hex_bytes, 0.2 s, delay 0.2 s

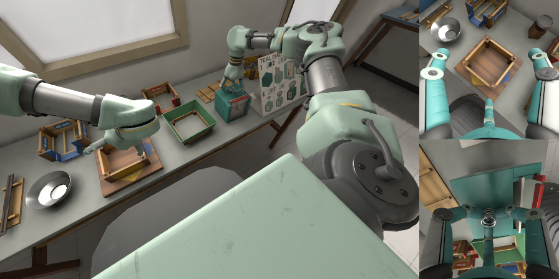R 113 496 624, 1 100 0, -19 1 -98, 23, tips 0 -20 133, 16 9 133, -17 9 133. L -301 404 264, -64 72 25, -4 -36 93, 142, tips 0 82 146, 71 -41 147, -71 -41 146. Base. Camera 634, 0 84 55, 100 0 0

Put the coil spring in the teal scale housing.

7FE80177C800800800BFE8007BB8088438228077C982D8079B776B98C8C46FE719000800800800800800800800800800800800800
